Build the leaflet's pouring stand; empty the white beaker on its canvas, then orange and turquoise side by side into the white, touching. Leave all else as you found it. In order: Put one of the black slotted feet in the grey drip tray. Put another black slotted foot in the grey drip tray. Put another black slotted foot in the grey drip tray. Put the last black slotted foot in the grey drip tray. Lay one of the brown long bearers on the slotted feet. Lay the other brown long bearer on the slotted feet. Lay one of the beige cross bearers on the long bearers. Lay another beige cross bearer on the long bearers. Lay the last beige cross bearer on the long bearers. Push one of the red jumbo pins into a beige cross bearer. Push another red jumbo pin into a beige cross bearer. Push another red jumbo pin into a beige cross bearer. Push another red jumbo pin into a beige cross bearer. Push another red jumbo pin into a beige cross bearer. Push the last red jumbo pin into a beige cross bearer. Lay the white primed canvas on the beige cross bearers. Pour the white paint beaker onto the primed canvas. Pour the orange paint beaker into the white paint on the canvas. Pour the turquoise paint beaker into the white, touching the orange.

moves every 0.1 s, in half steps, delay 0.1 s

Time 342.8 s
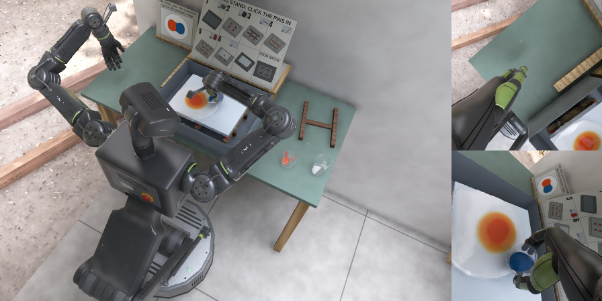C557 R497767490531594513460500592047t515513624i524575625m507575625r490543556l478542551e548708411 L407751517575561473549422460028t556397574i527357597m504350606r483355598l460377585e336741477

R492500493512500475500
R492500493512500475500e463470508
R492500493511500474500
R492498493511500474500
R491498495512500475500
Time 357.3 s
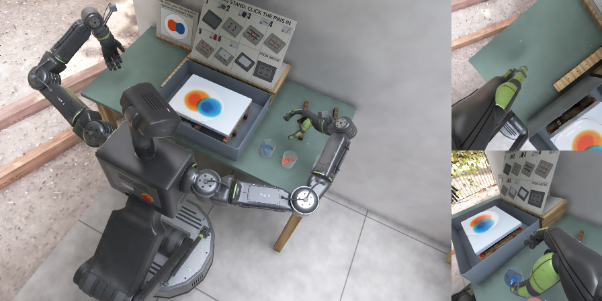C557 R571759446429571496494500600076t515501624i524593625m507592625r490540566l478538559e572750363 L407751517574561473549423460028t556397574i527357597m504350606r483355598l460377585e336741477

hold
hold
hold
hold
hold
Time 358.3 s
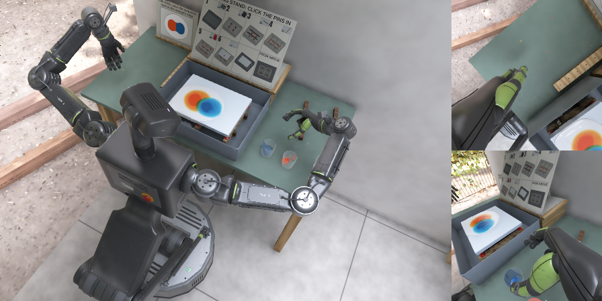C557 R571759446429571496494500600076t515501624i524593625m507592625r490540566l478538559e572750363 L407751517574561473549423460028t556397574i527357597m504350606r483355598l460377585e336741477

hold
hold
hold
hold
hold
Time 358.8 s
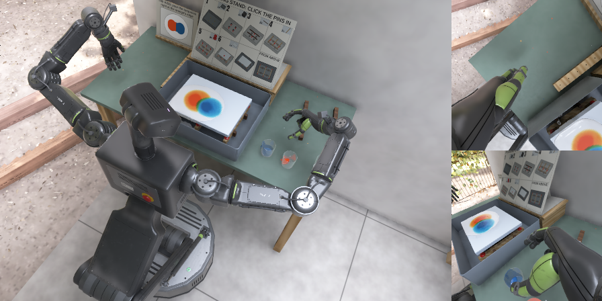C557 R571759446429571496494500600076t515501624i524593625m507592625r490540566l478538559e572750363 L407751517574561473549423460028t556397574i527357597m504350606r483355598l460377585e336741477

hold
hold
hold
hold
hold
hold
hold
hold
hold
hold
hold
hold
hold
hold
hold
hold
hold
hold
hold
hold
hold
hold
hold
hold
hold
hold
hold
hold
hold
hold
hold
hold
hold
hold
hold
hold
hold
Lm500501500
Lm500497496
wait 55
Lm500501500
Lm500497496
hold
hold
hold
hold
hold
hold
hold
hold
hold
hold
hold
hold
hold
hold
hold
hold
hold
hold
hold
hold
hold
hold
hold
hold
hold
hold
hold
hold
hold
hold
hold
hold
hold
hold
hold
hold
hold
hold
hold
hold
hold
hold
done
